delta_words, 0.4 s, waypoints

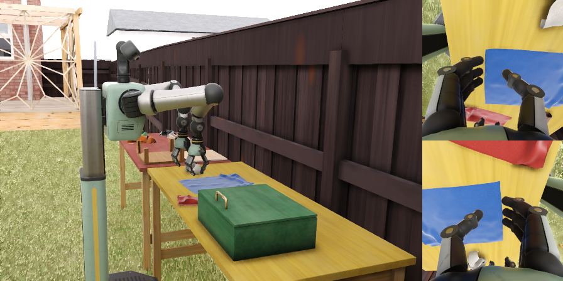R -67 524 1991, -1 100 0, -92 -1 -39, 35, tips 0 -27 145, 23 25 147, 0 26 146, -23 25 146. L -157 525 2183, -2 100 0, 92 2 40, 35, tips 0 27 145, 23 -25 146, 0 -25 147, -23 -25 147. Base. Camera 634, 0 18 98, 100 -1 0

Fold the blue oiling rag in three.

R right 5 down 2 away 2 tipaway 0 close 1t500500500i500500500m500500500r500500500 L right 5 down 2 away 2 tipaway 0 close 1t500500500i500501500m500501500r500500500 B551500500
